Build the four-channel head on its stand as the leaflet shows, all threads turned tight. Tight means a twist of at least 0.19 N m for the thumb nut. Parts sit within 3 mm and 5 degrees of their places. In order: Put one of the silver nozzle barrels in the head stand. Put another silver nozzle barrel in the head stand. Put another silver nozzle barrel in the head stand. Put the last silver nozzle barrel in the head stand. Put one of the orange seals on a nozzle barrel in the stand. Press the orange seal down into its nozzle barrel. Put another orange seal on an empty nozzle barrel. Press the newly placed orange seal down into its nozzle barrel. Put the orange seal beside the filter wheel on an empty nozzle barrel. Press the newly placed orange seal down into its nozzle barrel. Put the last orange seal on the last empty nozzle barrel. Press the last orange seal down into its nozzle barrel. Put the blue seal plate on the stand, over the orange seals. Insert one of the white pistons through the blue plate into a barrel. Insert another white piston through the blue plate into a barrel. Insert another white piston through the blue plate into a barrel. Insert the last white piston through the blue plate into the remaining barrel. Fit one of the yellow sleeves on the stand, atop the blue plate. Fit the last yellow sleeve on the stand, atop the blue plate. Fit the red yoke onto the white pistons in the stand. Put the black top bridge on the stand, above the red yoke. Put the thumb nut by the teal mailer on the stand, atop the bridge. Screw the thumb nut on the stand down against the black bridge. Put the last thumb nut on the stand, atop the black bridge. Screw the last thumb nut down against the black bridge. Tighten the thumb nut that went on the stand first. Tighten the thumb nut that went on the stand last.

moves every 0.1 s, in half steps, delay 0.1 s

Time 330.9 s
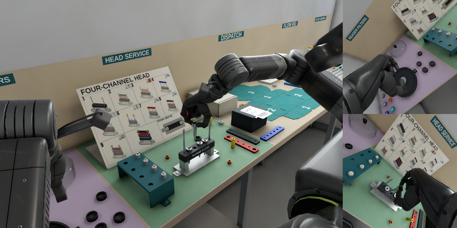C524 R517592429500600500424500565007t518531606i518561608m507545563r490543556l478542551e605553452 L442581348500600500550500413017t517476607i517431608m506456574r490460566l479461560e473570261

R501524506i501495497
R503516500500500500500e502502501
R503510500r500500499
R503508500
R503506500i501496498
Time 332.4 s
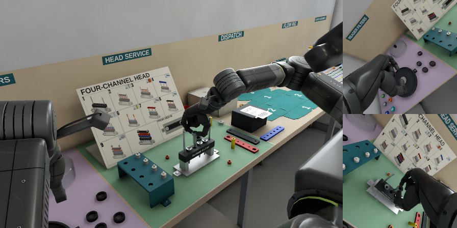C524 R517603432500600502424499564007t518531607i518561608m506544567r490541559l478540554e606558454 L441581348500600500550500413017t517476607i517431608m506456574r490460566l479461560e473570261

R502538501
R503542500
R503542500
R503538500
R503522500
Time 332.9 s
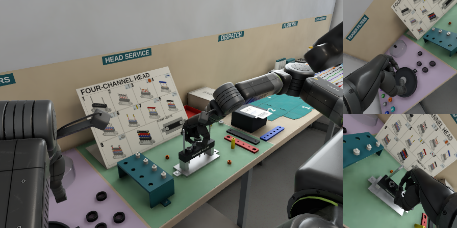C524 R517613432499600502423498564007t518531606i518561608m506544567r490541559l478540554e606564455 L441581348500600500550500413017t517476607i517431608m506456574r490460566l479461560e473570261

hold
hold
Rt500501499i500497499
Rt500501500i500499500
Rt500499500i500501500
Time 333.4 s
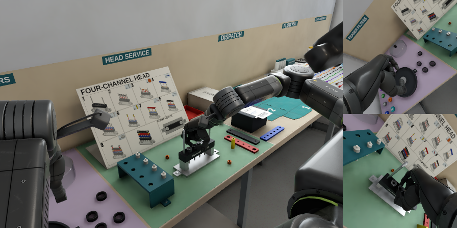C524 R517615432499600502424498564007t518531606i518561608m506544567r490541559l478540554e606565455 L441581348500600500550500413017t517476607i517431608m506456574r490460566l479461560e473570261

Rt500498500i500501500
Rt500497500i500502499
Rt500497500i500502499
Rt499495500i499506500m500500501r500500501l500500501
Ri499506500m500500504r500500502l500499502
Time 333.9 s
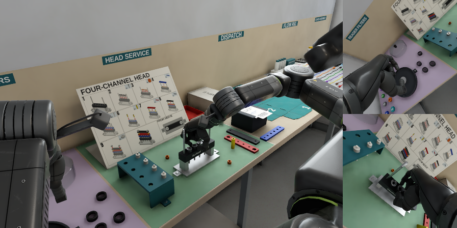C524 R517615432499600502424498564012t518527607i518564608m506544567r490541559l478540554e606565455 L441581348500600500550500413017t517476607i517431608m506456574r490460566l479461560e473570261

Rm500500506l500499504
Rr500500502l501499504
Rm500500503r500500502l501500503
Rm500500502r500500502
R503496500r500500502l500500501
R503480500r500500502l500500501e500484497
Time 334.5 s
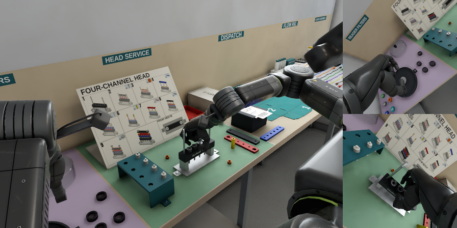C524 R517615432499600502424498564018t517524607i517570608m506543573r490541563l479539558e606565455 L441581348500600500550500413017t517476607i517431608m506456574r490460566l479461560e473570261

R504460498e502476497
R513432492500496500500r500499502e512462496
R524416483497492500500e522456496
R551420473496490502500e543462501
R575442463493486503500
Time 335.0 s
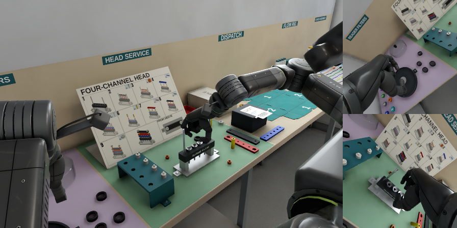C524 R518603431499600501422498562018t517524607i517570608m506544574r490540566l479539559e608559454 L441581348500600500550500413017t517476607i517431608m506456574r490460566l479461560e473570261

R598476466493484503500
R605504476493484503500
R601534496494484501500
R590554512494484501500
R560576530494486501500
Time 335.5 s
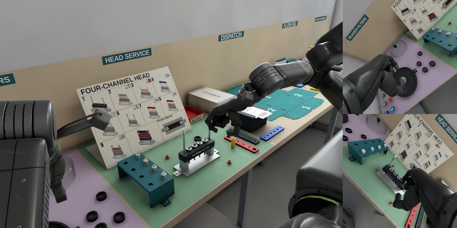C524 R540599424497600497415499552018t517524607i517570608m506544574r490540566l479539559e629560457 L442581348500600500550500413017t517476607i517431608m506456574r490460566l479461560e473570261

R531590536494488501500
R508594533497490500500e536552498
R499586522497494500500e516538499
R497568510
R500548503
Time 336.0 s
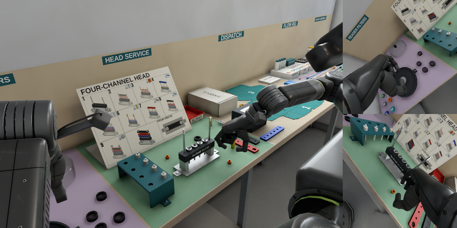C524 R548620431497600493410500544018t517524607i517570608m506544574r490540566l479539559e644573457 L442581348500600500550500413017t517476607i517431608m506456574r490460566l479461560e473570261

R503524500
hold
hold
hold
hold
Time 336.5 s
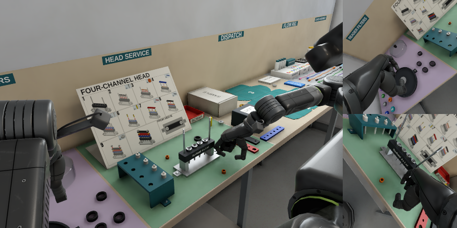C524 R547626431496600492410500544018t517524607i517570608m506544574r490540566l479539559e644577457 L442581348500600500550500413017t517476607i517431608m506456574r490460566l479461560e473570261

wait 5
R492490484500508500500t500503500i500498500
R481482464500520500500t500503499i500497499
R467476440500534500500t500502500i500498500
R460482428500540500500
R471504448500530500500t500502499i500497499m500500499r500500499l500500499
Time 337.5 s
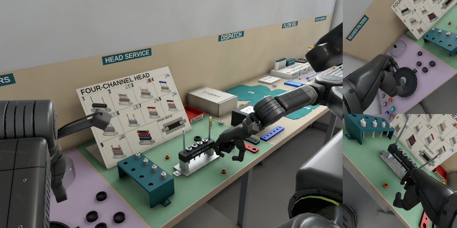C524 R544624425495600493416500554014t517526606i517567607m506544574r490540566l479539559e634575458 L442581348500600500550500413017t517476607i517431608m506456574r490460566l479461560e473570261

R487524476t500501500i500500501m500500501r500500501l501500500e451508497
R502524497t500501499i500498499m499500500r500500499
Rt500500501i500500501m500500501r500500501l500500501
Rt500501500i500498499
Rt501503499i501496499m500500498r500500498l500500498
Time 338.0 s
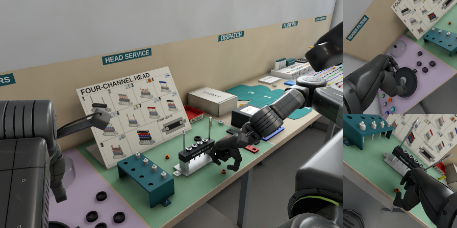C524 R540627419495600493424500565012t517528606i517566607m506543574r490540566l479539559e621576458 L442581348500600500550500413017t517476607i517431608m506456574r490460566l479461560e473570261

Rt501500500i500499500m500501500r499500500l501500500
Ri500501501m500500501
Rt500499501m500500501r500500501l500500501
hold
hold
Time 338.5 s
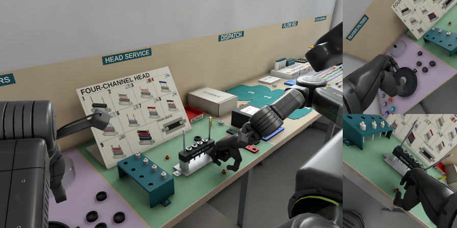C524 R540627419495600493424500565011t518528606i518565608m506544574r490540566l479539560e621576458 L442581348500600500550500413017t517476607i517431608m506456574r490460566l479461560e473570261

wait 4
R503510500
R503520500
R503526500
R502524501
R500516500
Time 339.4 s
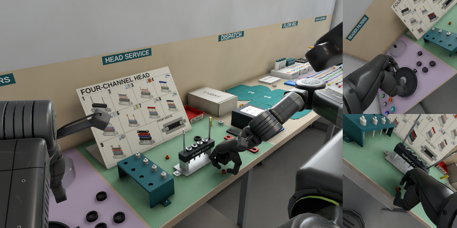C524 R540631419495600493424501565011t518528607i518565608m506544574r490540566l479539560e621578458 L441581348500600500550500413017t517476607i517431608m506456574r490460566l479461560e473570261

hold
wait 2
Rt500503500i500497500
Rt500505500i501495500
hold
Ri501495500
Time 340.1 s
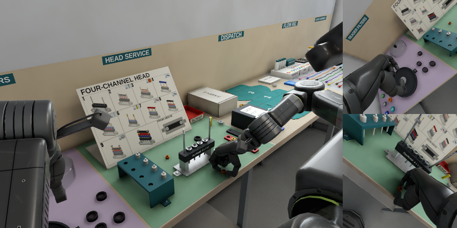C524 R540632419495600493424500565008t518531607i518563608m506543574r490540566l479539560e621580458 L441581348500600500550500413017t517476607i517431608m506456574r490460566l479461560e473570261

Ri500495500
Rt500501500i500495500
Rt500499499i500499499
Rt500502498i500498498m500500498r500500498l500500498
Rt500503497i500497497m500500497r500500497l501500497
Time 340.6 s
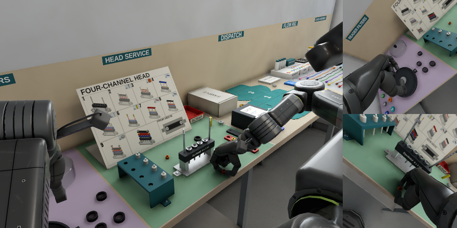C524 R540632419495600493424500565003t518532607i518558609m506543574r490540566l479539560e621580458 L441581348500600500550500413017t517476607i517431608m506456574r490460566l479461560e473570261

Rt501504498i501495498m500500497
Rt500504499m500500497r500500497l501501497
Rm500500497r500500497
Rm500500497l500500498
Rm500500497r500500497l500500498
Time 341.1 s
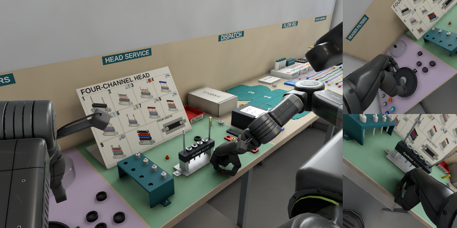C524 R540632419495600493424500565002t518534606i519558608m506544570r490540562l479540555e621580458 L441581348500600500550500413017t517476607i517431608m506456574r490460566l479461560e473570261

R503488500
R503470500502500501500m500500497r500501497l500501498
R499444502502500504500
R492418504504500505500m500500497l500501498e496450499
R478406507507500507500m500501498r499501498e487442498
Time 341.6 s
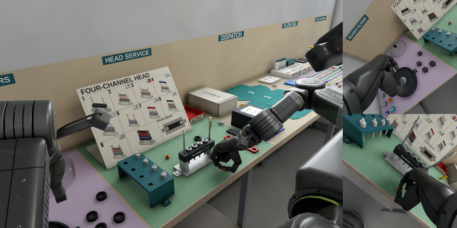C524 R539627419494600494424499565002t518534606i519558608m506544565r490541558l479541553e621577458 L441581348500600500550500413017t517476607i517431608m506456574r490460566l479461560e473570261

R460404511509500511500e475448494
R440414519511500513500e466460493
R423434526511498515500m500501499r500502499l500501499e458470490
R413460529513498516500e451488490
R410490530514500518500e447510492
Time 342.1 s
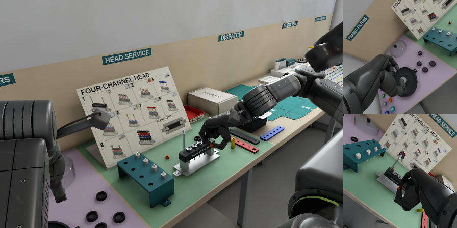C524 R527606423485599502424487564002t518534606i519558608m506545563r490542556l478541551e615566457 L441581348500600500550500413017t517476607i517431608m506456574r490460566l479461560e473570261

R425510526512500514500e456518493
R453524518509500511500
R480526508
R496522502
R500514500
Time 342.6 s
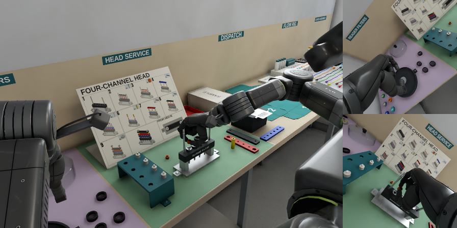C524 R511608428475596510426475562003t518534606i519558608m506545562r490543555l478542550e606569456 L441581348500600500550500413017t517476607i517431608m506456574r490460566l479461560e473570261

R502510501
R503508500
hold
hold
hold
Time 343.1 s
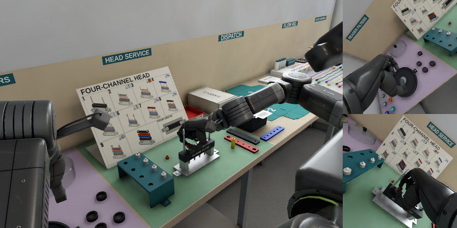C524 R511611428475596510426474562003t518534606i519558608m506545562r490543555l478542550e606571456 L441581348500600500550500413017t517476607i517431608m506456574r490460566l479461560e473570261

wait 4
R504500498505500503500
R504502498508500503500
R502504497508500503500
R501504498
R504502498
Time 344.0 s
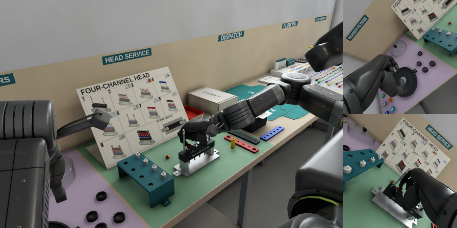C524 R511612428473595514427470561003t518534606i519558608m506545562r490543555l478542550e605572456 L441581348500600500550500413017t517476607i517431608m506456574r490460566l479461560e473570261

R507500497
R508500496
R507498497498500499500
R506498499491500489500
R504500501482500477500
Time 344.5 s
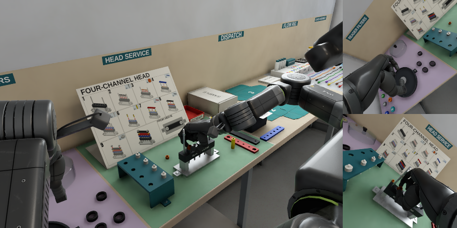C524 R511612428474596513426472561003t518534606i519558608m506545562r490543555l478542550e605572456 L441581348500600500550500413017t517476607i517431608m506456574r490460566l479461560e473570261

R502500501475500473500e487476494
R499500502477500474500t500502499i501494496
R499498502486500482500
R499500502493500493500
hold
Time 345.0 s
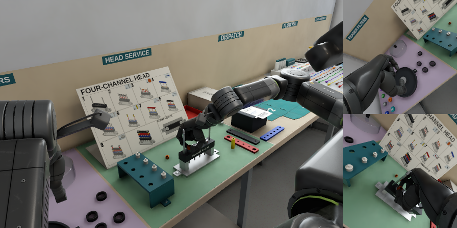C524 R511613428493600498423496564003t518534606i519558608m506545562r490543555l478542550e603568454 L441581348500600500550500413017t517476607i517431608m506456574r490460566l479461560e473570261

hold
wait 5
Rt500501500i500497499
Rt500500501i500499500
Rt500499500i500501500
Rt500498500i500502500
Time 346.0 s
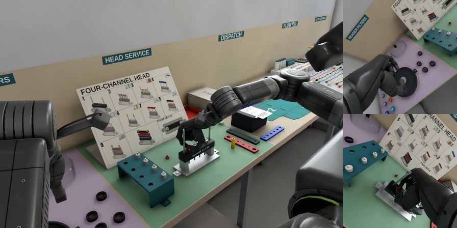C524 R511613428493600497423496564003t518534606i518558608m506545562r490543555l478542550e603568454 L441581348500600500550500413017t517476607i517431608m506456574r490460566l479461560e473570261

Rt500497501i500503500
Rt500496501i500503499
Rt500494502i500505500m500499504r500498504l500498503
Rt499493501i499504500m500498507l500499503
Rt499497500m500498507r500498507l501498505
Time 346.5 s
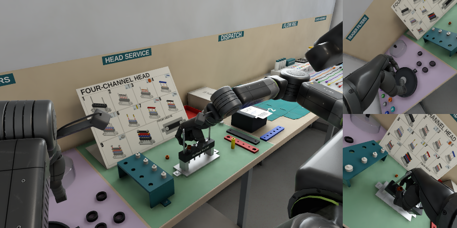C524 R511613428493600497424496564011t518528607i518563607m506545565r490542557l478541552e603568454 L441581348500600500550500413017t517476607i517431608m506456574r490460566l479461560e473570261

Rt499501499m500499507l501499503
Rt500502499i500501500m500500505r500500503l501498504
Rr500500502
R503494500r500500502l501499502
R503486500m500500501r500500502l500500502
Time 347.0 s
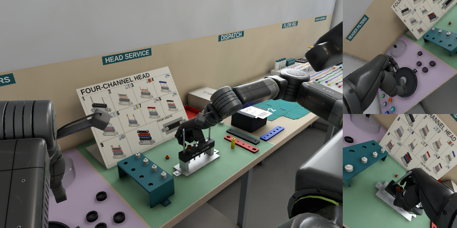C524 R511613428493600497423496564012t517528606i518566608m506543573r490541564l479539557e603568454 L441581348500600500550500413017t517476607i517431608m506456574r490460566l479461560e473570261

R503480500r500500502
R503480500
R503484500
hold
hold
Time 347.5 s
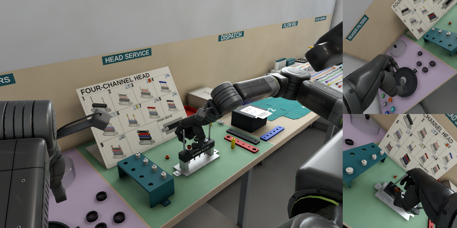C524 R511609428493600497423496564012t517528606i518566608m506543574r490541566l478539559e603567454 L441581348500600500550500413017t517476607i517431608m506456574r490460566l479461560e473570261

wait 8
R493496507
R486494512
R484496516
R488500514
R494508508
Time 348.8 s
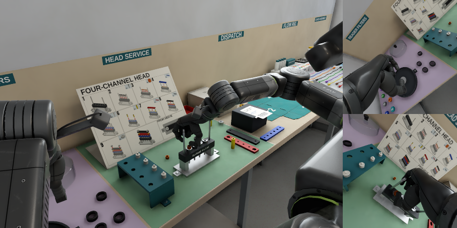C524 R509609430493600497423496564012t517528606i518566608m506543574r490541566l478539559e602567454 L441581348500600500550500413017t517476607i517431608m506456574r490460566l479461560e473570261

R500514503
R503518500
R503518500
R503522500
R502526501
